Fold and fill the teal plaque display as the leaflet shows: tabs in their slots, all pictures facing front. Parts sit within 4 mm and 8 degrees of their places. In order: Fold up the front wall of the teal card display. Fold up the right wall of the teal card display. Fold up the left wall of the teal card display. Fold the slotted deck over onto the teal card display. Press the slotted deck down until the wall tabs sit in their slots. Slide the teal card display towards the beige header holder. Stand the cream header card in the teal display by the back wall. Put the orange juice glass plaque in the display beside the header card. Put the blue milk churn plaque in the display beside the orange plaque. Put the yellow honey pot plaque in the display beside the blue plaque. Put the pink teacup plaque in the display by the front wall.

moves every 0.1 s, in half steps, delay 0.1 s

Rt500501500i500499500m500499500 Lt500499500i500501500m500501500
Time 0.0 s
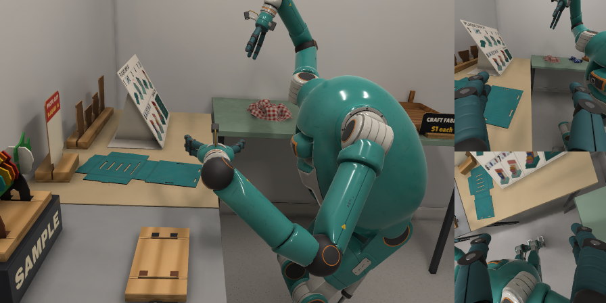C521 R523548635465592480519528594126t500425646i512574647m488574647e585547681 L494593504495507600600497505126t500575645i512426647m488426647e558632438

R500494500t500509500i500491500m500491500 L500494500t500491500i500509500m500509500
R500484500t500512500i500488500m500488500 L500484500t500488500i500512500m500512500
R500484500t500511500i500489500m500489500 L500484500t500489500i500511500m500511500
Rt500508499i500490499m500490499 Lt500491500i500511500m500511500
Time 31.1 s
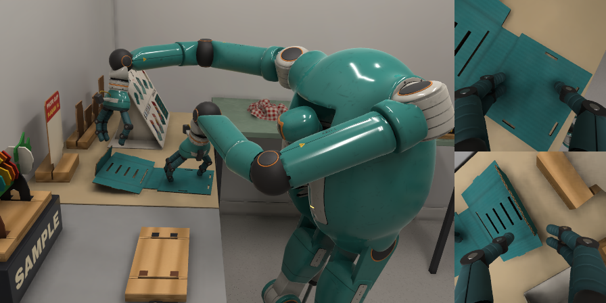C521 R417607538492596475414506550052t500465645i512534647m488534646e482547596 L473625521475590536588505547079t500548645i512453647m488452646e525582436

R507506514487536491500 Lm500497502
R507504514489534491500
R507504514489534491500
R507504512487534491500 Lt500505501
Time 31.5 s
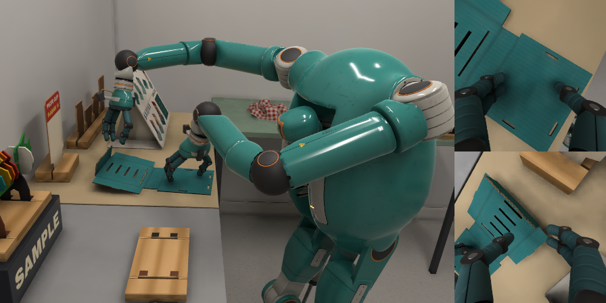C521 R420607540491595469431517570052t500465645i512534647m488534646e485546601 L473625521474590536588506547079t500548645i512453647m488452647e525582436

R507504514487534491500
R507504514489534491500
R507506514489534491500 Lm500497501
R507504512487534491500
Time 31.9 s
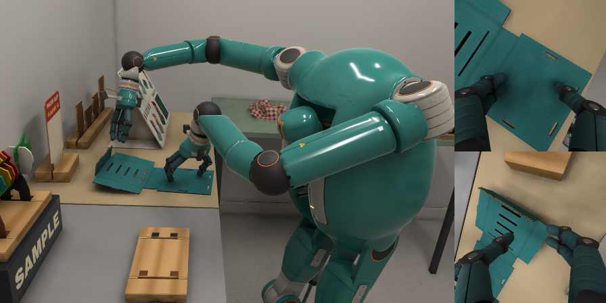C521 R422607542488592463453527584052t500465645i512534647m488534646e489545606 L473625521474590536588506547079t500548645i512453647m488452647e525582436

R507504512488534493500 Lm500497500
R507504514490534493500
R507506514489534491500
R505512512489532491500
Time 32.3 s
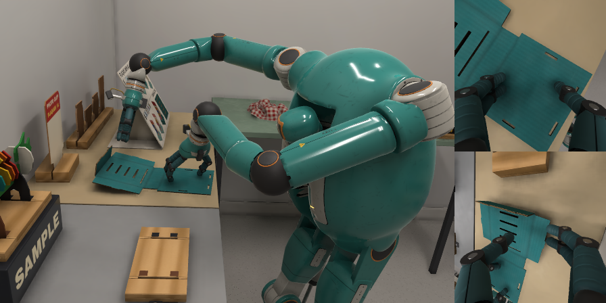C521 R424608545484590459478537590052t500465645i512534647m488534646e493543611 L473625521475590536588505547079t500548645i512453647m488452647e525582436

R501522510490526493500
R492554506494516496500e496514498
R484578505e485532489
R486568501e485530487
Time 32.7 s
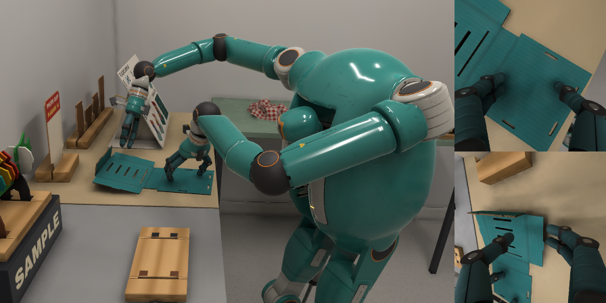C521 R424616546481588457494543590052t500465645i512534647m488534646e495543613 L473625521475590537588505547079t500548646i512453647m488452646e525582436

R490538499
R493514486
R498508474502500498500 Lm500497501
R498506474510502499500
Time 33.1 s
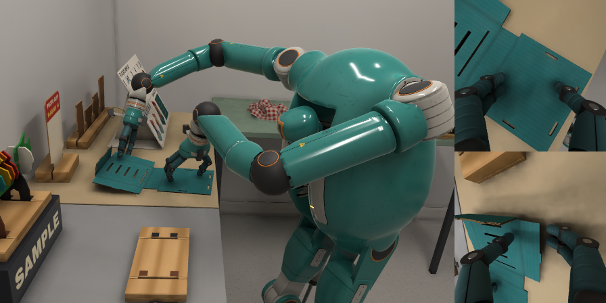C521 R422622544481588457494543590052t500465645i512534647m488534646e492548610 L473625521475590537588505547079t500548646i512453647m488452646e525582436

R499504482518502501500m500501501
R499504488520504501500
R499504490520504499500
R510504493522504499500
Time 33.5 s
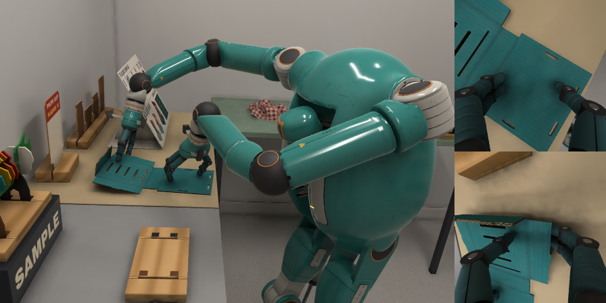C521 R423623541480592467496533594053t500465645i512534647m488535647e489548606 L473625521475590537588505547079t500548646i512453647m488452646e525582436

R522502493522504499500 Lt500506500
R528504494520504497500
R528506494520506497500m500499499 Lm500497502
R532508492522504497500i500498499m500498499
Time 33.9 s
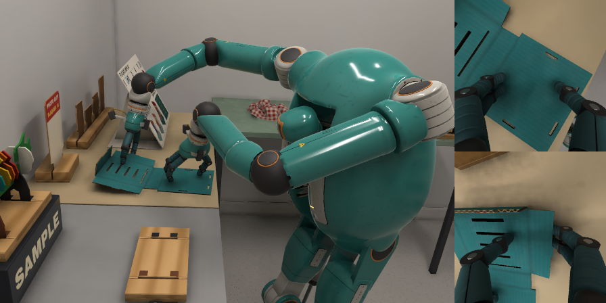C521 R427623540480597484499516599055t500464645i512536647m488537647e487546604 L473625521475590536588505547079t500549645i512453647m488452646e525582436

R533506488522504499500
R533506488524504498500i500497499m500496499 Lt500505501
R529506488524504498500m500495499 Lm500497501
R517506485522502499500
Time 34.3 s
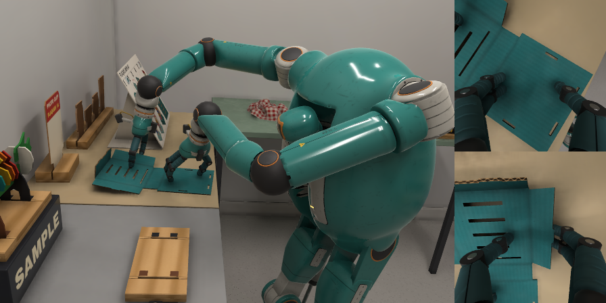C521 R434623538480598501503500600055t500464645i512537647m488536646e484546600 L473625521474590536588506547079t500549645i512453647m488453647e525582436

R507506484522500497500i500495500
R501504484522500497500i500494499m500497500
R499504482518500497500t500498501
R498502474i500494499
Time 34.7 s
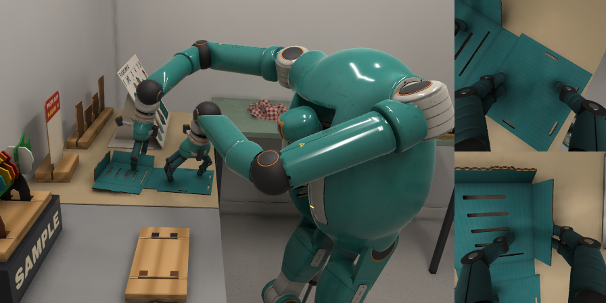C521 R436623536480597516503484599051t500467645i512536647m488534646e479548593 L473625521475590536588506547079t500548645i512453647m488452647e525582436

R496498464498498498500
R496496462486498499500t500497501
R496496464474498500500t500499500m500497500 Lm500497500
R496498474472500500500i500495500
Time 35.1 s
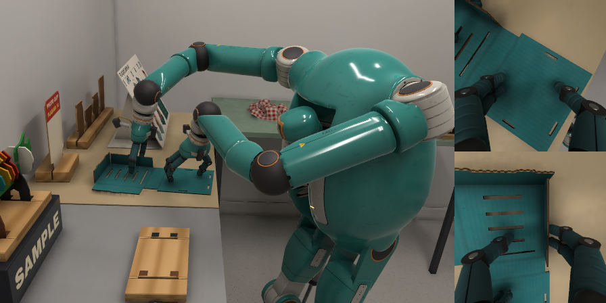C521 R435622529481597512503488599054t500464646i512535646m488535646e477549588 L473625521475590536588506547079t500548646i512453647m488452647e525582436

R495500480474500502500i500495500
R497502484474500502500
R497504484476500500500m500494500
R497516482484498499500m500492500
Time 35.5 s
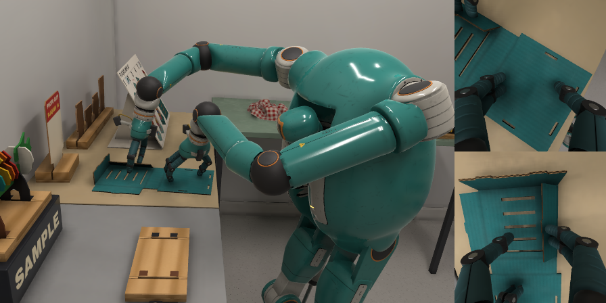C521 R435622526480598494503506600054t500464646i512531646m488539647e480549593 L473625521475590537588505547079t500548646i512453647m488452646e525582436

R497524478490498499500i500502500m500490499
R497522486i500504500m500490499 Lm500498501
R497518492m500489499
hold
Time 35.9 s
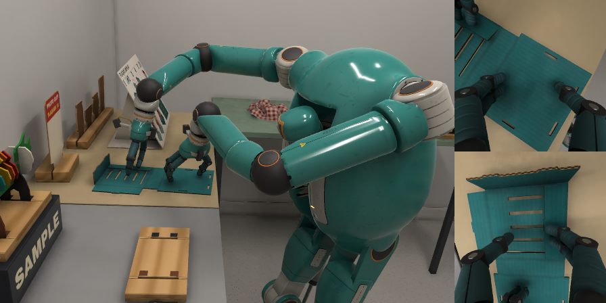C521 R435623523480597490503511599055t500464646i512532646m488539646e480550594 L473625521475590537588505547079t500548646i512453647m488452646e525582436

Rm500487500 Lt500506500
Rm500486500
Rm500485500
Lm500499502
Rm500484500 Lt500507501
Rm500483499
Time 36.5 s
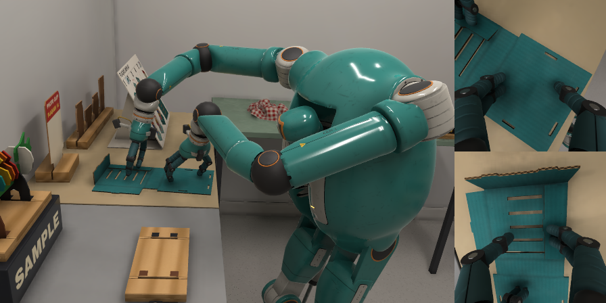C521 R435623523480598491503510599055t500464646i512534646m488539646e480550593 L473625521475590536588505547079t500548645i512453647m488452646e525582436

Rm500482499
hold
Rm500481499 Lm500499501
Rm500481499
Rm500480499
R500514494494500500500
R498504500496500500500m500480498
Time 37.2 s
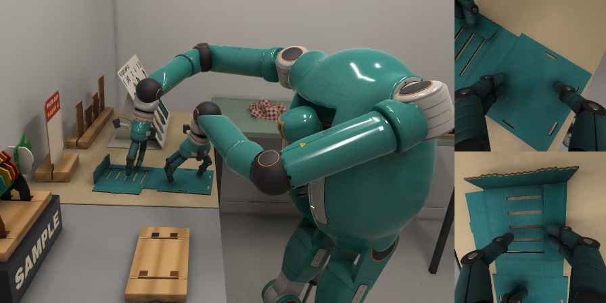C521 R435623523480598491503509600054t500464646i512534646m488536647e480550593 L473625521475590536588506547079t500548646i512453647m488452647e525582436

R499496510500500500500
R497494516510500499500m500493499
R497498518520500499500m500502500 Lt500506500
R497506516524500498500m500508501 Lm500498500
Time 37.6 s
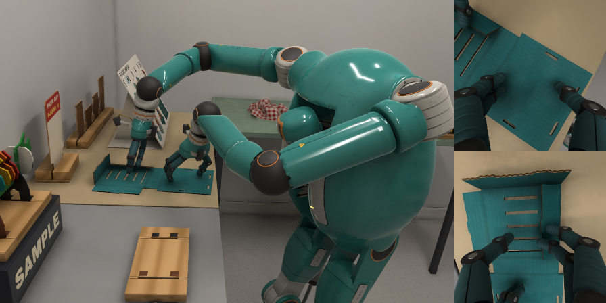C521 R435621525480598497502504600044t500464646i512534646m488516644e480549593 L473625521475590536588506547079t500549646i512453647m488453647e525582436

R497508520522500499500m500513502
R502504534506500498500m500519504
R505502550488500499500m500524505
R508504558480498499500m500529506 Lm500497501
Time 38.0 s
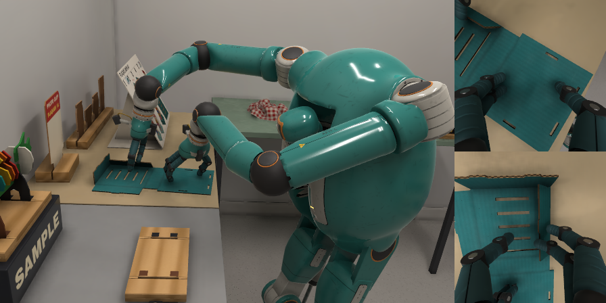C521 R435620529480598505502496600042t500464646i512534646m488512641e478548591 L473625520475590537588505547079t500549645i512453647m488453646e525582436

R510510558480498497500m500534507 L502538500t500505500
R509518540488500497500m500536506 L500538500
Rm500529502
Rm500518500 Lt500506501
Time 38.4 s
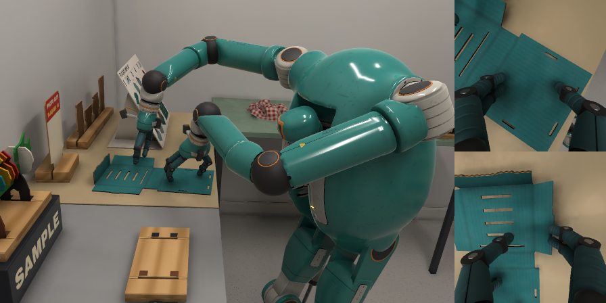C521 R437620537480598494502506600057t500464646i512535646m488542647e486545603 L473625521475590536588505547079t500548645i512453647m488452646e525582436

Rm500497500 L500536500t500505501
Rm500485500
Rm500483500
Lm500498502
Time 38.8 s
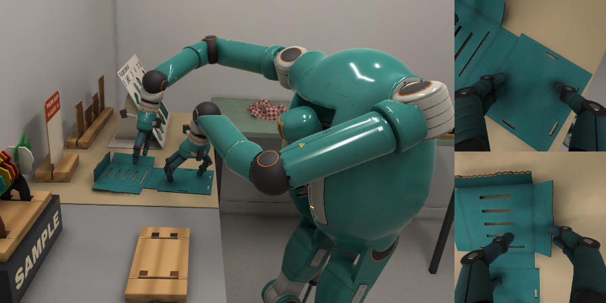C521 R437619537480598494502507600057t500464646i512534646m488543647e486545603 L473625521475590536588505547079t500549645i512453647m488452646e525582436

Rm500493500
Rm500493499
Ri500502501m500493499
Rm500492499
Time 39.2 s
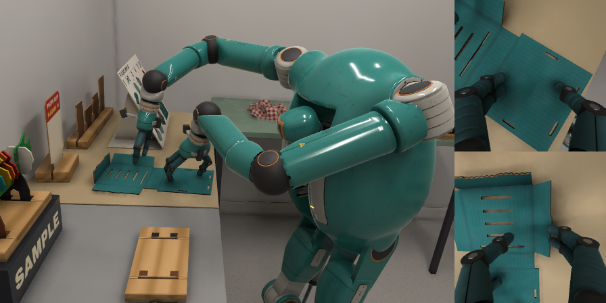C521 R437619538480598494502507600054t500464646i512533646m488538647e486545603 L473625521475590536588506547079t500549645i512453647m488453647e525582436

Ri500503501
Rm500492499 Lt500504501
R496502502498500498500i500504501
R483486513486500499500m500492499
R466468526474500500500i500505501m500492499 Lm500498501
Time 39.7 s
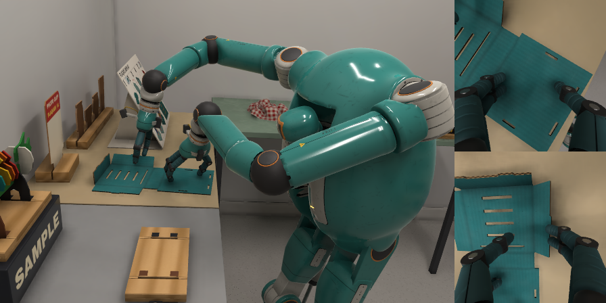C521 R437619538480598493501507600053t500464646i512532647m488536647e487545603 L473625521475590536588506547079t500548645i512453647m488452647e525582436

R452462535466500500500i500503500m500497500
R448468537462500500500i500500499m500503500
R450476535464500502500i500498499 Lm500498500
R456492531468500502500m500504501
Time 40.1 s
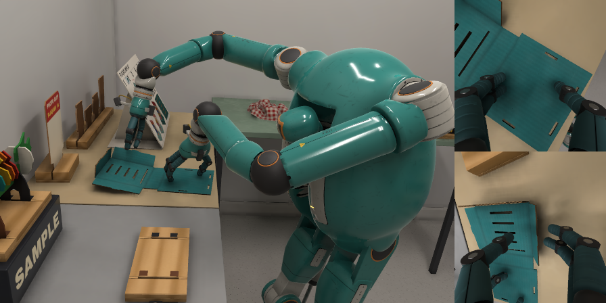C521 R429612543481594471501530595052t500464646i512536647m488530646e493541610 L473625521475590536588506547079t500548645i512453647m488452647e525582436

R469536520480500501500e500516502
R485576509
R494568500 Lt500505501
R498540500 Lm500498501
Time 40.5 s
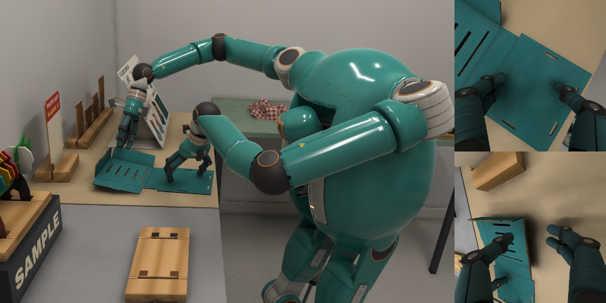C521 R422617547480588457501545590053t500464646i512535647m488534647e494544611 L473625521475590537588505547079t500548645i512453647m488452646e525582436

R497518486
R498510472502500500500
R498508470516500499500
R500510476530500498500
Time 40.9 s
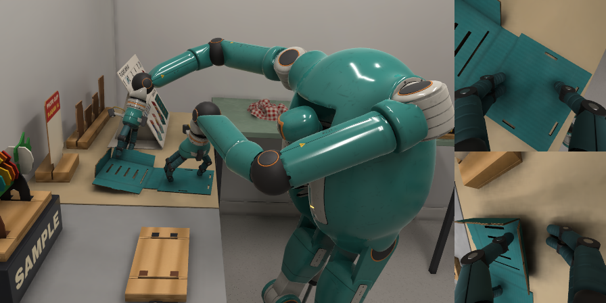C521 R422622544479588457501544590053t500464646i512535647m488534647e492547610 L473625521475590537588505547079t500548646i512453647m488452646e525582436

R509510485530500498500m500501500
R521510491524502498500 Lm500498502
R528508496522502499500
R528508496522502499500m500502500
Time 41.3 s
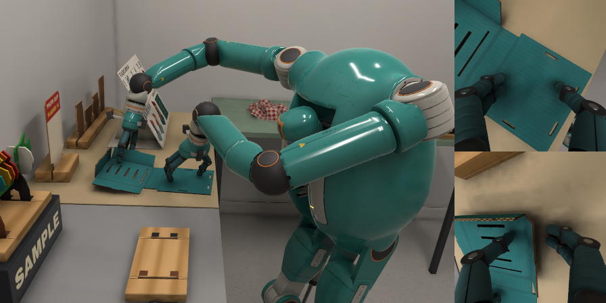C521 R425624540480595476502525597053t500464646i512535647m488533647e487546605 L473625521475590537588505547079t500548646i512453647m488452646e525582436

R528506492524500498500
R529506490524500498500m500501500
R529504490524502498500t500501500 Lt500505500
R527504490524502498500 Lm500498501
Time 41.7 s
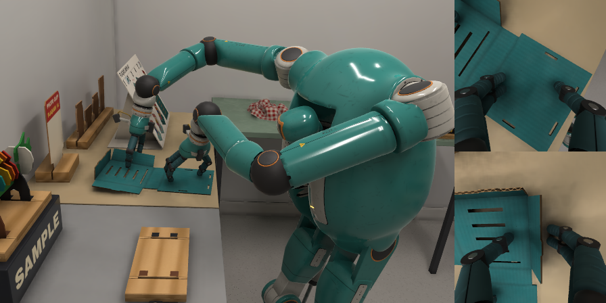C521 R432624539480598493502507600054t500464646i512535647m488535647e485546601 L473625521475590536588506547079t500548646i512453647m488452647e525582436

R513502489522500499500m500499500
R503500488522500499500
R497498486522500499500t500500499
R495498484518500499500
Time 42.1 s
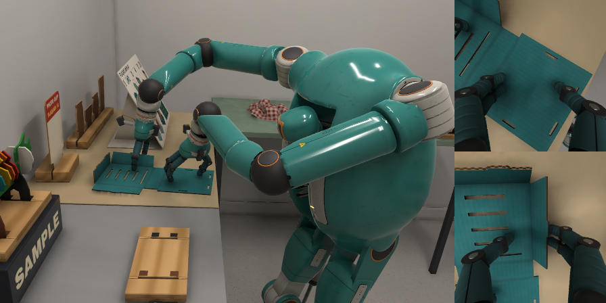C521 R436624537480598510503490599052t500465646i512535647m488535647e481547595 L473625521475590536588506547079t500548645i512453647m488452647e525582436

R496498476
R496494470498500498500t500499500 Lm500498500
R496494466486500499500
R494496470474500502500
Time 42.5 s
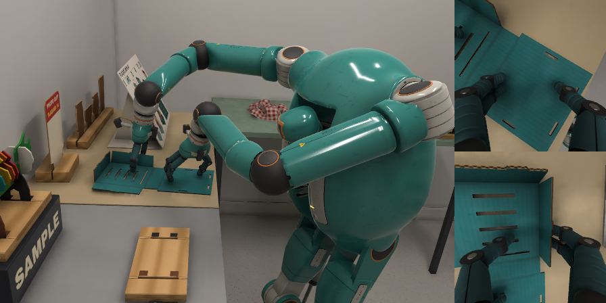C521 R436623532481597517503483599053t500465645i512535647m488534647e477548588 L473625521475590536588506547079t500548645i512453647m488452647e525582436

R495498478472500502500
R497500486476500500500i500498500e512492523
R497502486476498500500
R495504486478500501500m500495499 Lt500505501
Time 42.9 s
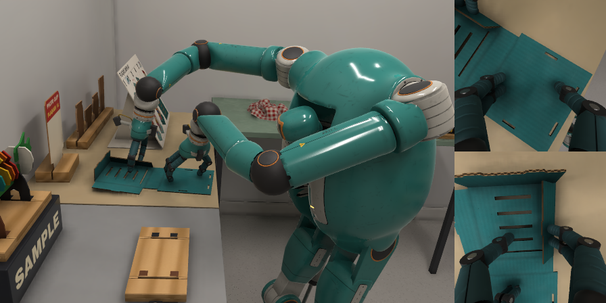C521 R436622527480598500503501600055t500465645i512535647m488538647e479547592 L473625521475590536588505547079t500548645i512453647m488452646e525582436

R497514484486500501500m500493499
R499524482492500499500i500501500m500492499 Lm500499502
R499522488i500501500m500492499
Rm500492500
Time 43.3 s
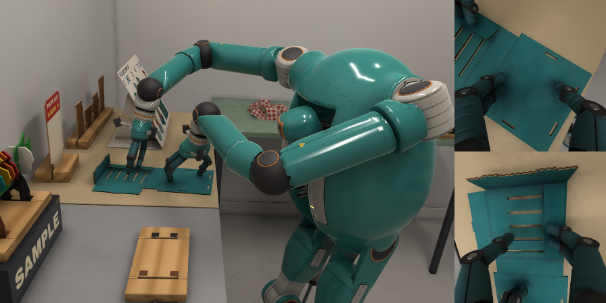C521 R435623523480597489503512599054t500465645i512534647m488538646e480548594 L473625521475590537588505547079t500548645i512453647m488452646e525582436

Rm500490500
R498514498
R498514498498500500500m500489500
R498512500
